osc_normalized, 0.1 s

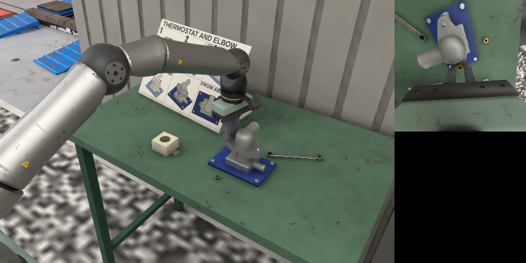R 710 -134 94, 0 0 -100, -97 24 0, 18. Base. Camera -43 -569 704, 66 49 -57, 59 -81 0

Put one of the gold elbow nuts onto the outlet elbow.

[0.001, 0.001, 0.005, 0.000, 0.001, 0.361, 0.51, 0.000, 0.000, 0.000]
